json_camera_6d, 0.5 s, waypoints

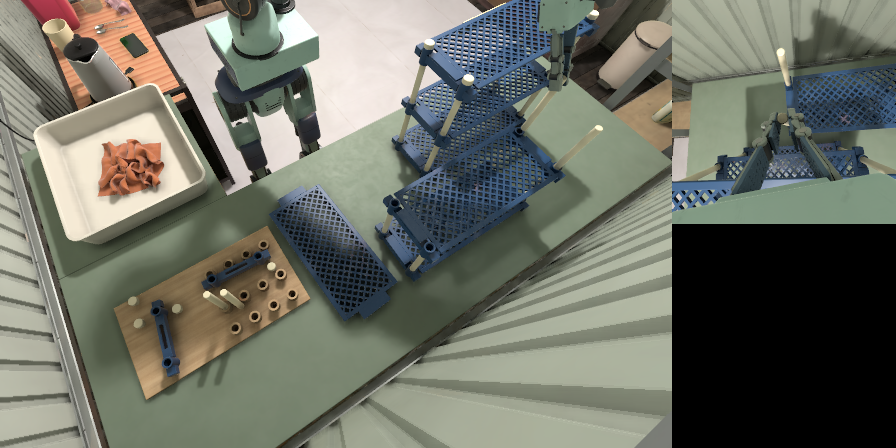R 516 -335 770, 32 70 64, -75 60 -28, 15. Base. Camera 1738, 1 -41 -91
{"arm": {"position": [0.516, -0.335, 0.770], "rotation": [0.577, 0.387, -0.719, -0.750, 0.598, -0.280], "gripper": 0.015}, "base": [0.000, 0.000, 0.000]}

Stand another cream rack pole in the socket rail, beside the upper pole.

{"arm": {"position": [0.514, -0.329, 0.783], "rotation": [0.578, 0.387, -0.719, -0.750, 0.600, -0.280], "gripper": 0.000}, "base": [0.000, 0.000, 0.000]}
